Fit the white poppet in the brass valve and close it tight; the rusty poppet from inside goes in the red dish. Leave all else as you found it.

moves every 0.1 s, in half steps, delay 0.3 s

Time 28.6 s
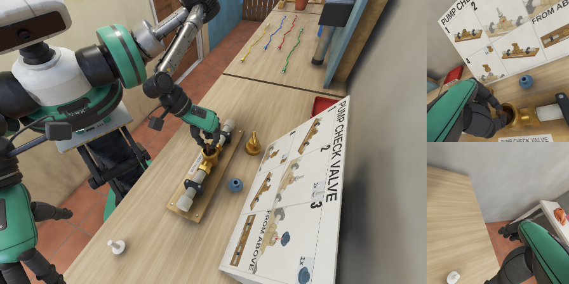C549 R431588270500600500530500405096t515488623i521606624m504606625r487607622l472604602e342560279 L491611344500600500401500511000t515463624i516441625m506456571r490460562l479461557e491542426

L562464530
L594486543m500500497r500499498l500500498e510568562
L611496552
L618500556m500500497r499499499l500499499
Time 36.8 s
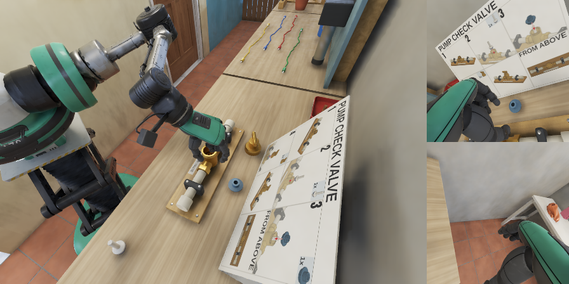C549 R397588242500600500531500405096t515488623i521606624m504606625r487607622l472604602e308560251 L494601323500600500401500512024t515480624i515426626m506457574r490460566l479461559e458553411

E503500
E520501
E550502
E586504
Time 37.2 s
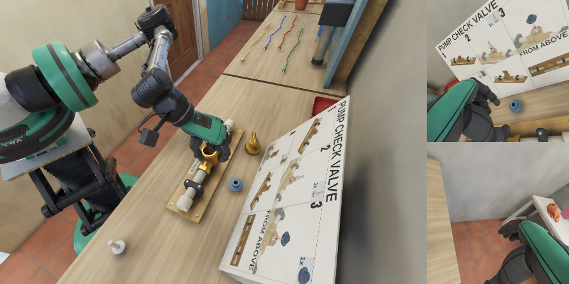C549 R398588242500600500531500405096t515488623i521606624m504606625r487607622l472604602e309560251 L494601323500600500401500512024t515480624i515426626m506457574r490460566l479461559e458553412

E616506
E632507
E630507
E611505
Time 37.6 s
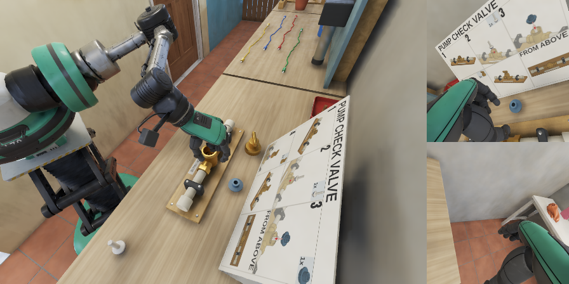C549 R398588242500600500531500405096t515488623i521606624m504606625r487607622l472604602e308560251 L494601323500600500401500512024t515480624i515426626m506457574r490460566l479461559e458553412

E577504
hold
hold
hold
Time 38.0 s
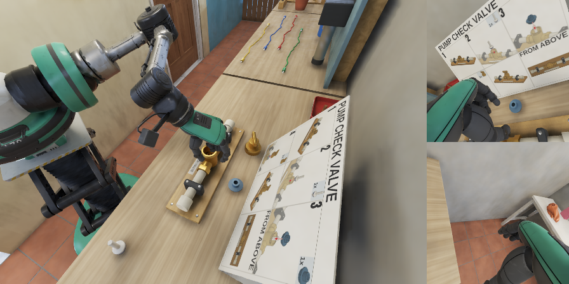C549 R398588242500600500531500405096t515488623i521606624m504606625r487607622l472604602e308560251 L494601323500600500401500512024t515480624i515426626m506457574r490460566l479461559e458553412

hold
hold
hold
L496498498500502500500
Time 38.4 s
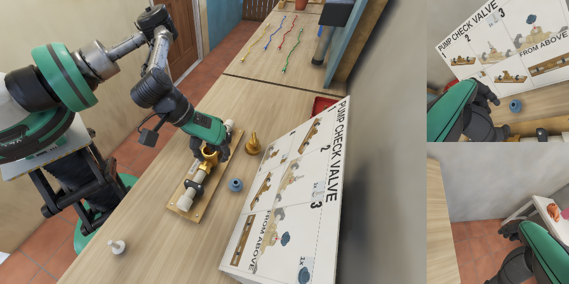C549 R398588242500600500531500405096t515488623i521606624m504606625r487607622l472604602e308560251 L494601323500600500401500512024t515480624i515426626m506457574r490460566l479461559e458553412

L477492485500514500500
L452484467500530500500
L429486450500546500500
L416492439500556500500
L410500434500560500500
L410500434500562500500
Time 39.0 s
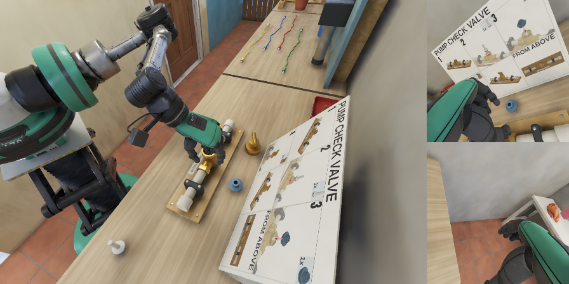C549 R398588242500600500531500405096t515488623i521606624m504606625r487607622l472604602e308560251 L490600320500600500402500521024t515480624i515426626m506457574r490460566l479461559e458552411

L410500436500562500500
L410500434498562502500
L410502434498562502500
L410508434498564502500e505486458
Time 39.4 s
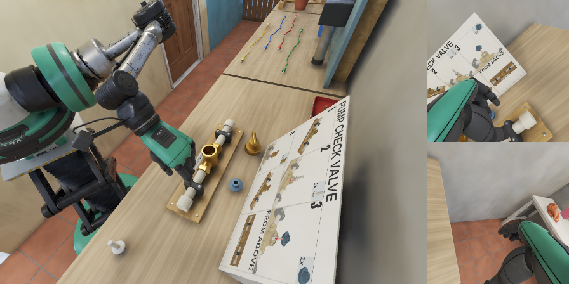C549 R398588242500600500531500405096t515488623i521606624m504606625r487607622l472604602e309560251 L472599308501600501418500558024t515480624i515426626m506457574r490460566l479461559e457548408

L412522436500564500500e509492452
L417536441500562500500
L423550445498562502500
L431560450498558502500
